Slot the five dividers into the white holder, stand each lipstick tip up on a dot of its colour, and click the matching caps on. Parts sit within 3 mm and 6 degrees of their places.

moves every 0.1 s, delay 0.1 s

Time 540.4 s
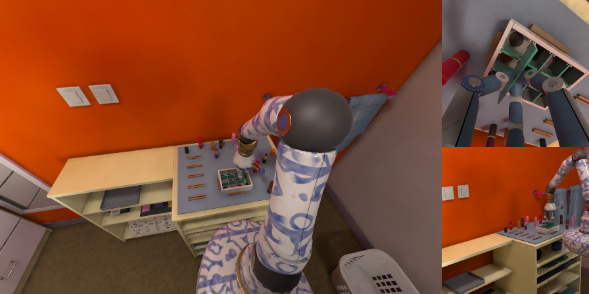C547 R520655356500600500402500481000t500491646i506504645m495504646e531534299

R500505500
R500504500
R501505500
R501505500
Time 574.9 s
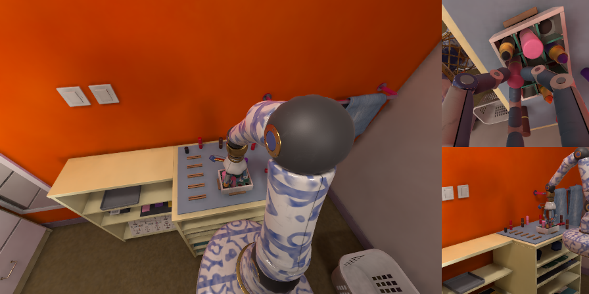C547 R509649346500600500567500574017t500484646i514508646m485508646e523530288

R500500501t500508497i489493494m510494495
R500501501t500503499i496498498m504498498
Rt500499500i501500500m499500500
R501501500i501501500m499501500
Rt500498500i501501500m499501500
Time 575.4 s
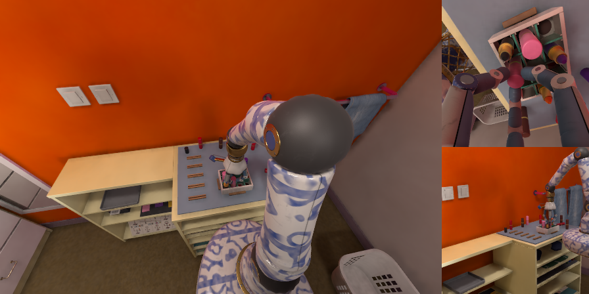C547 R509650346500600500567500574019t500483646i515509647m484509646e523530288

R500499500500501500500t500498500i502501500m498501500
R501489501t500494500i506503500m495503500
R504480503500499500500t500490500i509505500m491505500
R517478513500497500500m493504500
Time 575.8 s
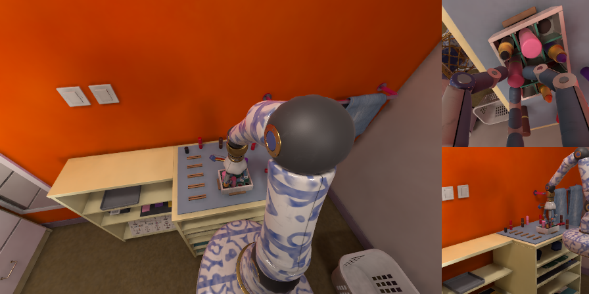C547 R510648346500600500568500574026t500480646i518510647m481510646e523530287

R531483526500496500500
R541493534499495500500t500498500
R544502536499495500500i501501500
R543507536500495500500
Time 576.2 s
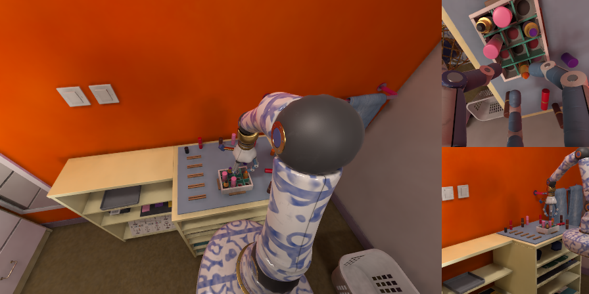C547 R521641355499600500563501577042t500471646i525514647m475514646e525530289

R541509534500495499500
R532510527500496499500
R522509518
R511505509501499499500
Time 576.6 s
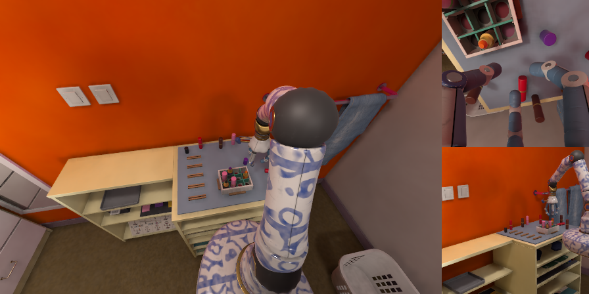C547 R538646370499600498558502582043t500471646i526515647m474514646e529536305

R504502503
hold
R500500500500500500500
R500499500
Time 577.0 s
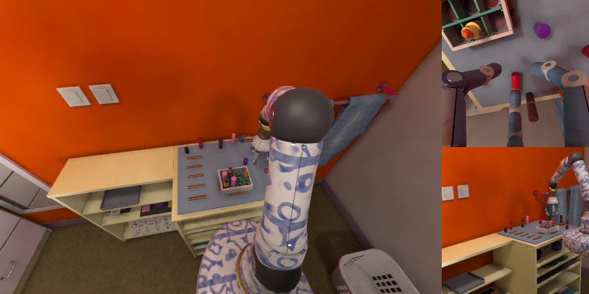C547 R540647372500600499557501582043t500471646i526515647m474514646e529537306

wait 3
R506496499
R514493498
R525495498
R532499498
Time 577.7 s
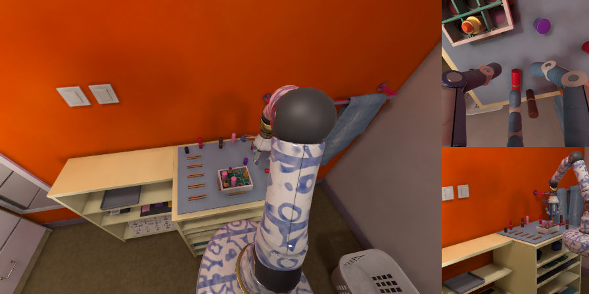C547 R542645371500600499557501582043t500471646i526515647m474514646e530536305

R529504498
R521506497
R511505498
hold
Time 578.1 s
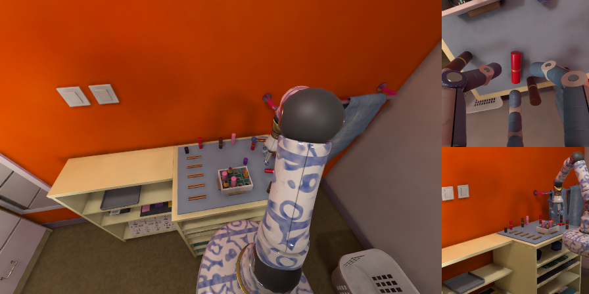C547 R553646371499600499557501582043t500471646i526515647m474514646e534537306

R500500500
hold
R500499500
R499496500
R499493500
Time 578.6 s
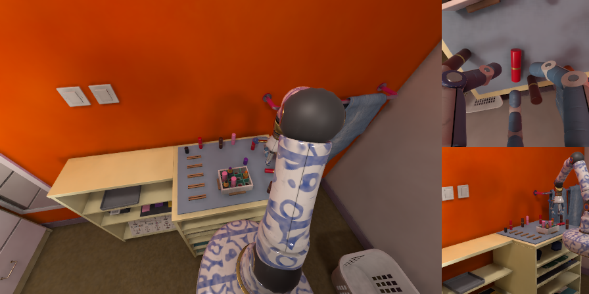C547 R554646370500600499557501582043t500471646i526515647m474514646e534537306

R499498500
R499504500
R499505501
hold
